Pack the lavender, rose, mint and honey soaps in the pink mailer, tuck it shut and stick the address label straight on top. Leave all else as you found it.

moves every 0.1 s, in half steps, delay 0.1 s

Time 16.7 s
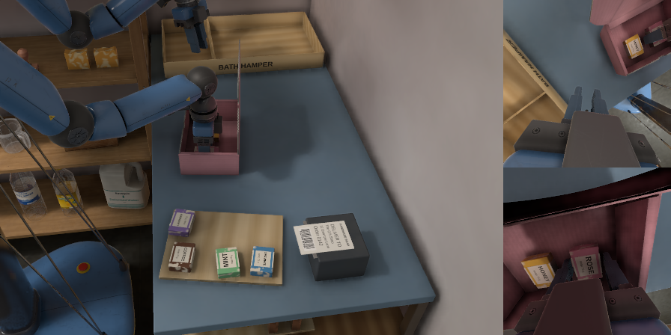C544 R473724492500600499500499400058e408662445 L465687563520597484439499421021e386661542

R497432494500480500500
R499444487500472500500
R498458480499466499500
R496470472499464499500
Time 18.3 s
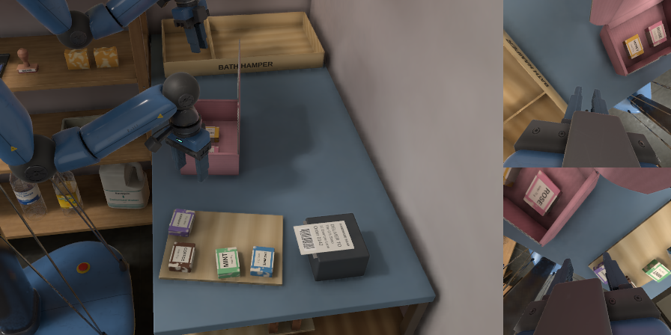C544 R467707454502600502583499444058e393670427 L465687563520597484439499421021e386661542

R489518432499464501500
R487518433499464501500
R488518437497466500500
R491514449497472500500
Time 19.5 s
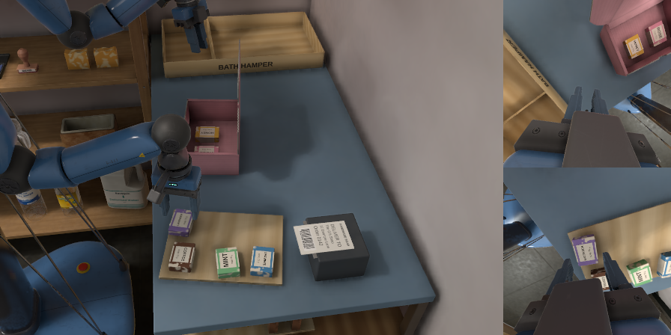C544 R463715430500600500599500484058e385672421 L465687563520597484439499421021e386661542

R500542500501500499484
R500524500
R499510501
hold
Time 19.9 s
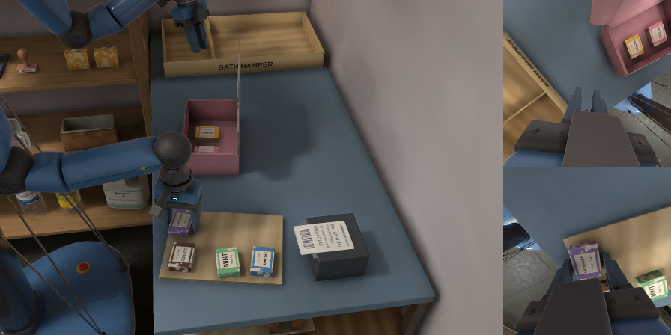C544 R463725430500600500599500484058e383672421 L465687563520597484439499421021e386661542

hold
hold
hold
R500498500500500500494
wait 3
R500476500500504500500
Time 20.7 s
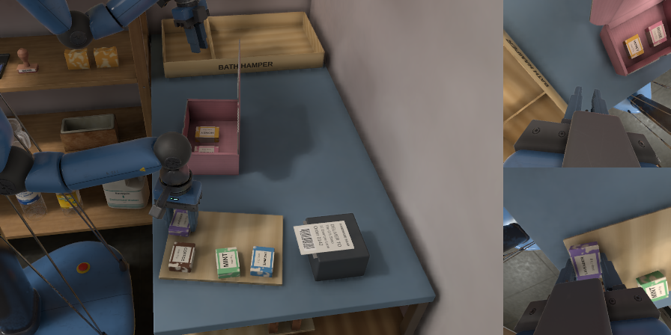C544 R463725431500600500599500484046e383672421 L465687563520597484439499421021e386661542

R500454503500510500500
R502452514500522500500
R504456528500532500500
R508460544501536499500
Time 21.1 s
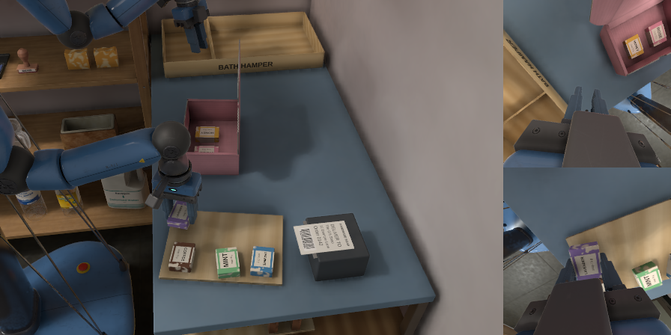C544 R463717432501600500597500475046e384672421 L465687563520597484439499421021e386661542

R510462558501538499500
R510468570501538499500
R512472578501536499500
R512478584503536500500
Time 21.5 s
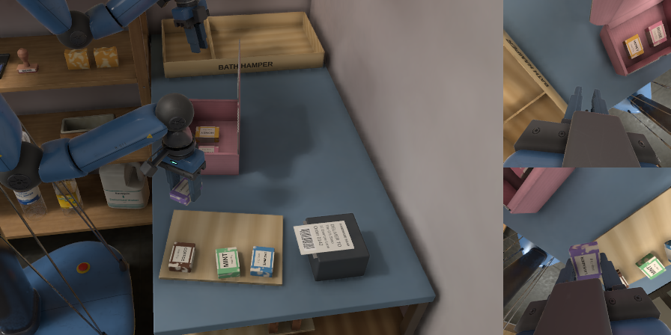C544 R465709444502600500586498448046e389671424 L465687563520597484439499421021e386661542

R512484587503538500500
R511488588501538501500
R509492587501538501500
R509494587501538501500
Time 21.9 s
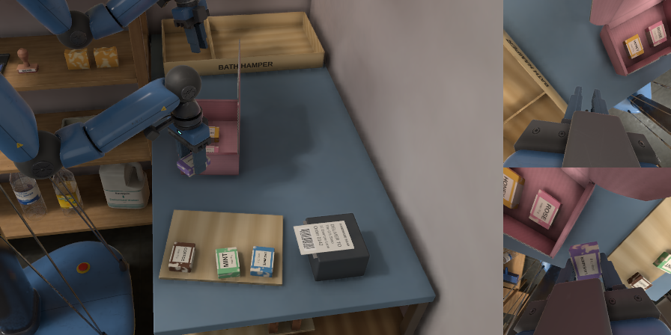C544 R468706464502600500567499426046e397669430 L465687563520597484439499421021e386661542

R508496585501536501500
R508498585500536500500
R509500584500538500500
R509500584500538500500
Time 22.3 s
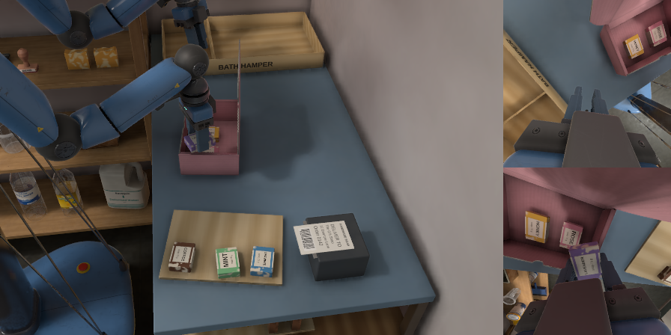C544 R470705483501600500544499410046e405665440 L465687563520597484439499421021e386661542

R508502585501538501500
R508504585503538500500
R505504582501536499500
R504502567500528500500
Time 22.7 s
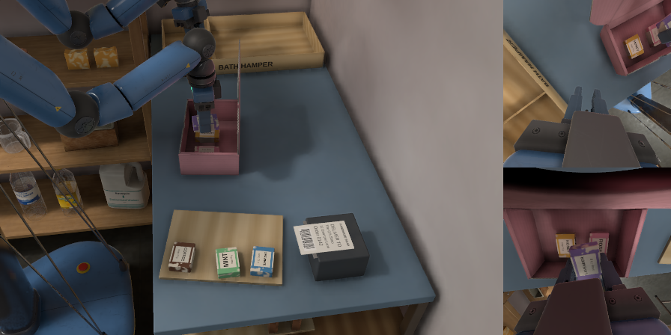C544 R472706502500600500516500401046e411658451 L465687563520597484439499421021e386661542

R504500545500518500500
R501500521503510500500
hold
R500498497
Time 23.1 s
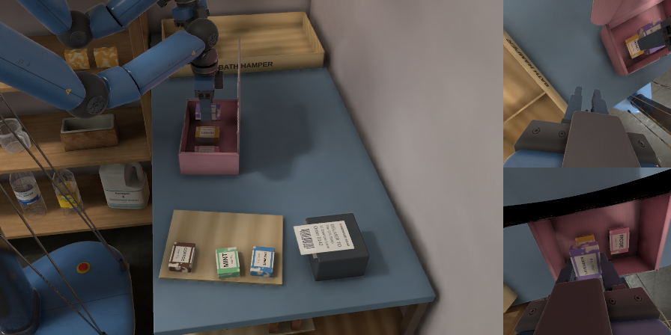C544 R472707513500600500500500400046e415653458 L465688563520597484439499421021e386661542

hold
hold
hold
R499524501
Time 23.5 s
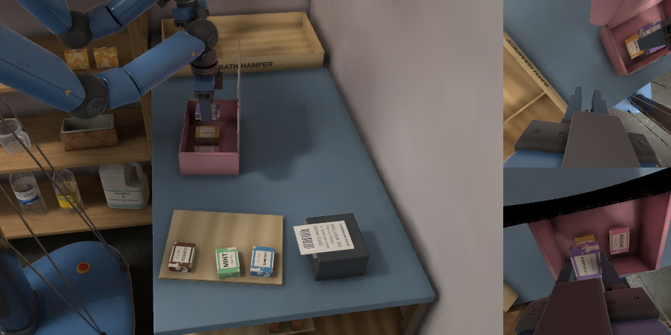C544 R472706513500600500500500400046e415654458 L465687563520597484439499421021e386661542

R496548501
R494556500
R496552498
R497540500
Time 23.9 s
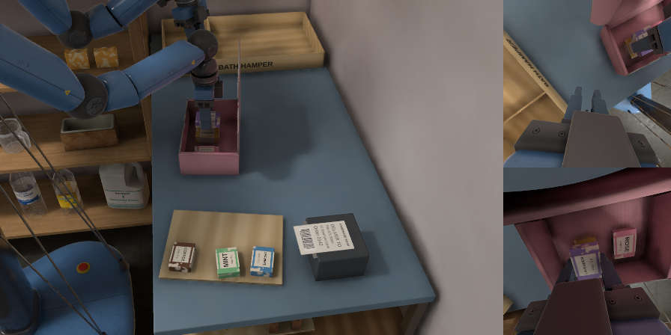C544 R472715513500600500500500400046e414654458 L465687563520597484439499421021e386661542

R497528500499500499512
R500514500
R500504500
hold
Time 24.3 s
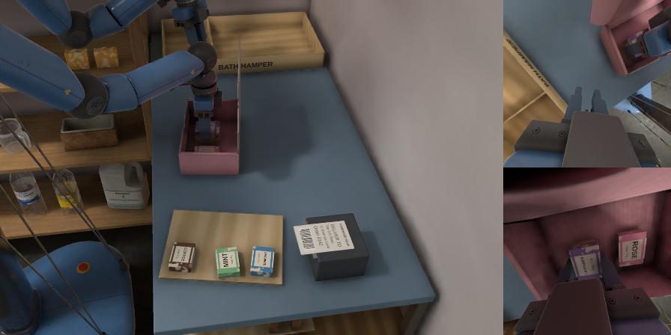C544 R471722513500600499500499400049e414654458 L465687563520597484439499421021e386661542

hold
R500500500
hold
hold
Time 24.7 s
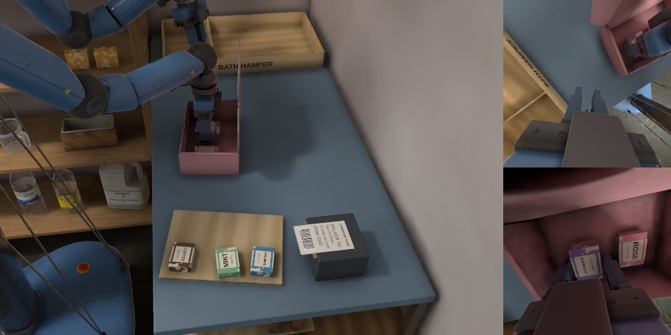C544 R471722513500600499500499400058e414654458 L465687563520597484439499421021e386661542

hold
R500470500
R502440496501502501500
R499436479501516501500
R500444459501530501500
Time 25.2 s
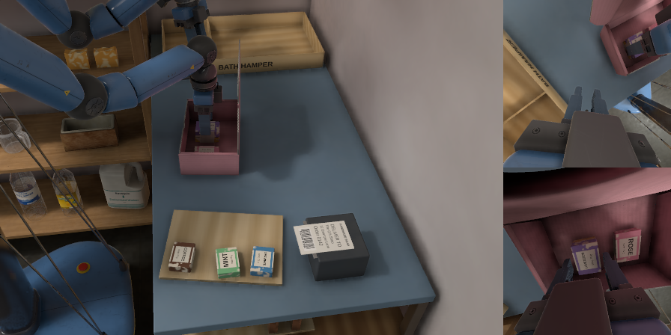C544 R472716513500600500499500400058e414654457 L465687563520597484439499421021e386661542

R503454435503534500500
R505466417504536502500
R505478405504536502500
R507486398501536501500
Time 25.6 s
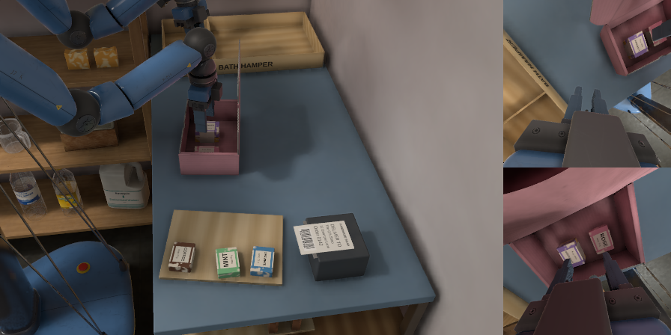C544 R472705499500600503474503403058e411660449 L465687563520597483439499421021e386661542

R507494396500534500500
R508500397500534500500
R508504397499536501500
R510506396499536501500
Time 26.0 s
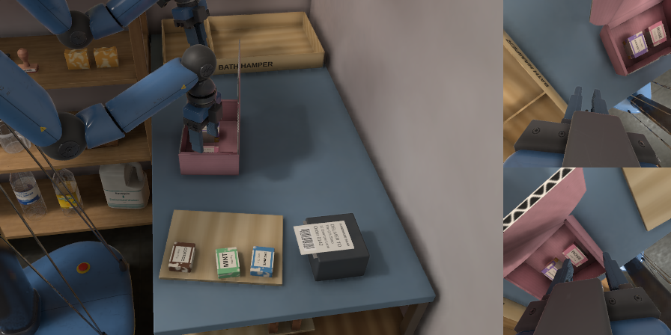C544 R474703477501600504450504414058e406665437 L465687563520597484439499421021e386661542

R514508397499536501500
R515510399497536503500
R520512400497534503500
R524512402497534500500
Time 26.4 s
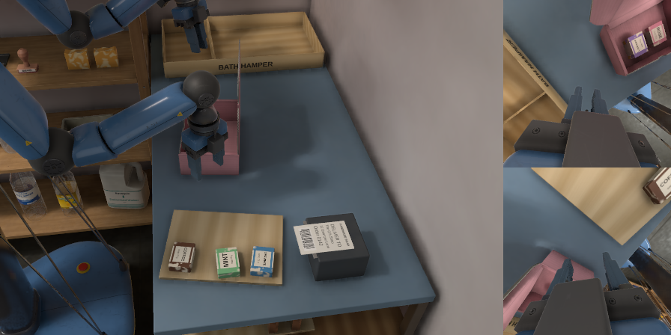C544 R477705454500600503427502431058e403667429 L465687563520597484439499421021e386661542

R525514401497536500500
R527516402497536500500
R529516402497536500500
R529516402497536500500
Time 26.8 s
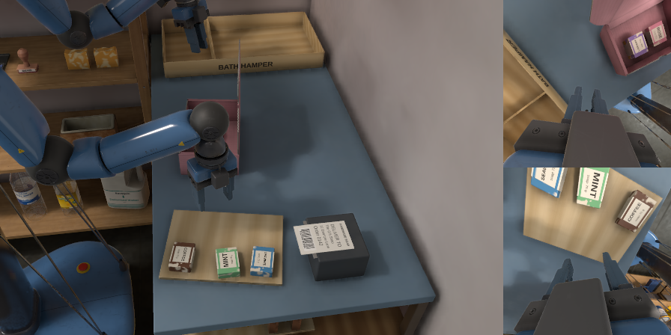C544 R482708431500600502411501454058e405667423 L465687563520597484439499421021e386661542

R527516402497534500500
R524516408497532500500
R520512427497526500500
R513508450497518500500
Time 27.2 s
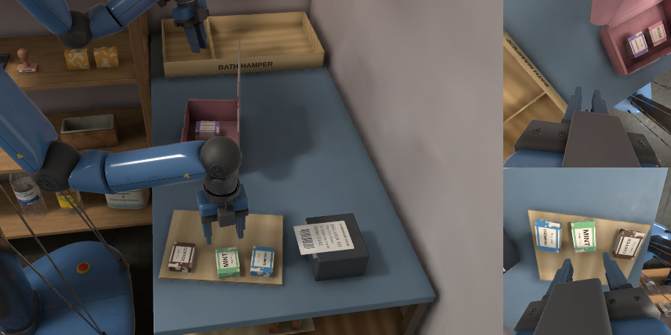C544 R488712410500600501402500479058e409665416 L465687563520597484439499421021e386661542

R507502475
R500500494500502500500
hold
R499498501
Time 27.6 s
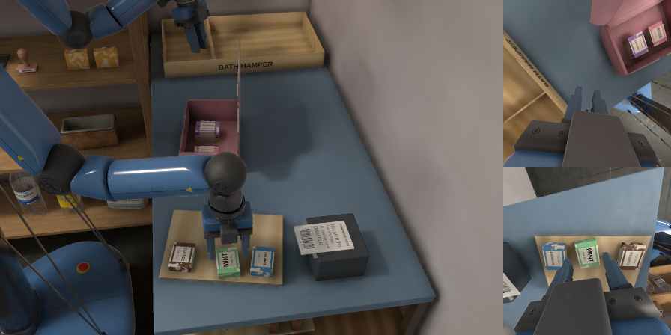C544 R490713403500600500401500487058e412664414 L465687563520597484439499421021e386661542

R499502501
R499524501
R497546503
R497550503
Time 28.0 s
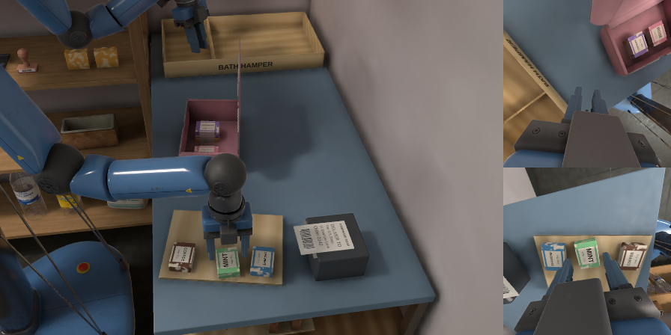C544 R490715403500600500401500487058e411664414 L465687563520597484439499421021e386661542

R499542501499500499484
R499524501
R500508500500500500500
R500502500
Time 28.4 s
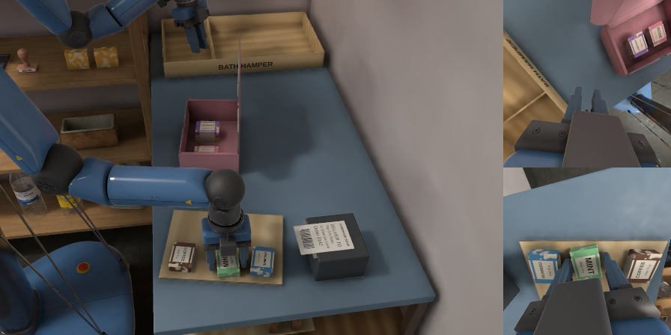C544 R490724404500600500401500487058e410665415 L465687563520597484439499421021e386661542

hold
hold
R500500500500500500494
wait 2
R499478501500498500500
R497456503500492500500
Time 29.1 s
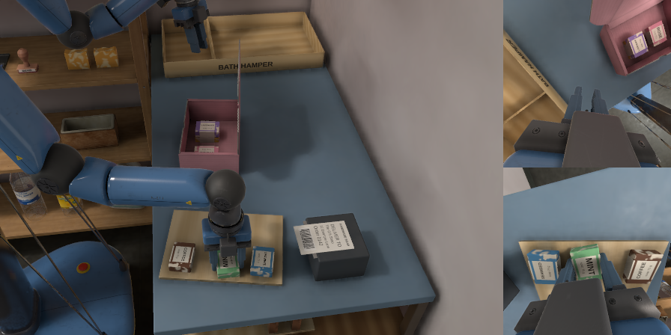C544 R490725404500600500401500487046e411665415 L465687563520597484439499421021e386661542

R495450513500480500500
R495452527500470500500
R491456544500466500500
R486462556500464500500
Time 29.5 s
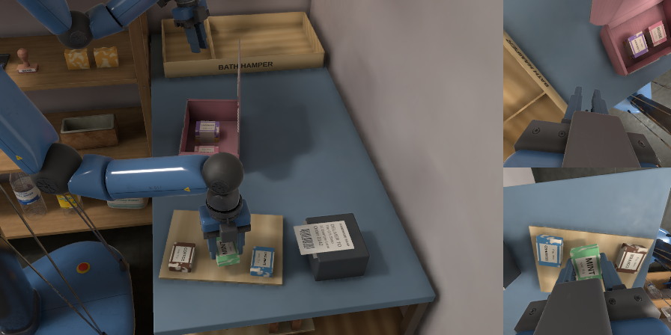C544 R489715407501600500404500473046e410665416 L465687563520597484439499421021e386661542

R483468567500464500500
R481474574500466500500
R480480578501466501500
R480484581501466501500
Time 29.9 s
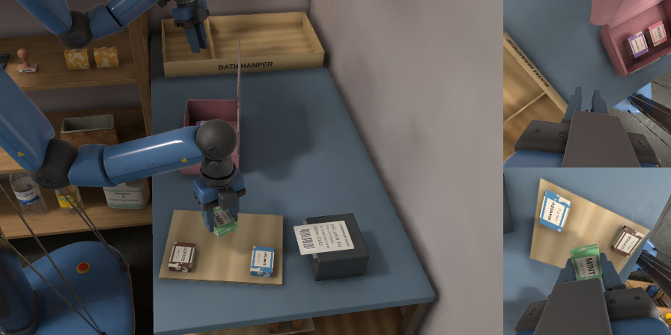C544 R486707421501600499415501448046e407666420 L465687563520597484439499421021e386661542

R481488583500466500500
R481492583500466500500
R480494584501466501500
R481496586501466501500
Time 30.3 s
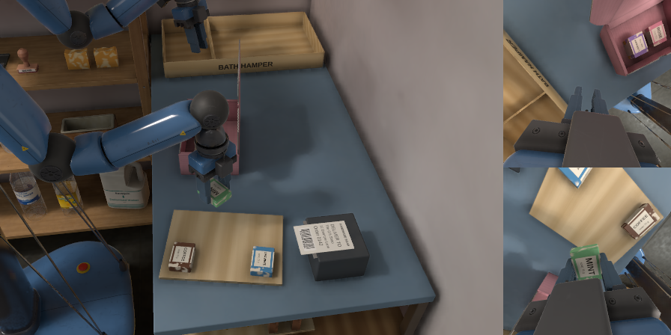C544 R481705440501600499431500427046e405667425 L465687563520597484439499421021e386661542

R484496586501464499500
R485498584501464499500
R485500584500466500500
R485500584501466501500
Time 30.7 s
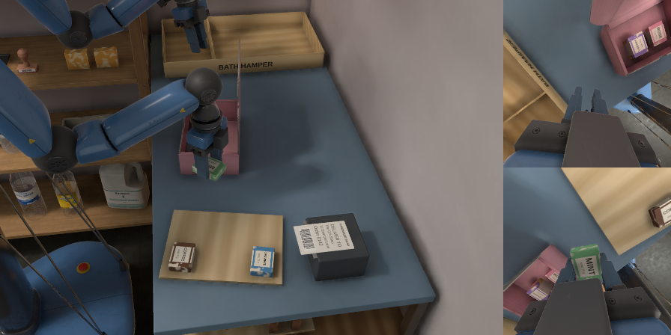C544 R478704459501600500454500411046e405666431 L465687563520597484439499421021e386661542

R487500586501466501500
R487504586500466500500
R487506583500466500500
R486506576500468500500
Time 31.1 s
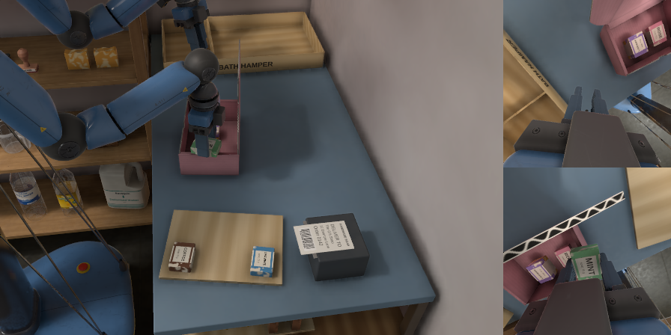C544 R475705478501600500479500402046e407664439 L465687563520597484439499421021e386661542

R490504560500474500500
R493504542501482501500
R496502520
hold
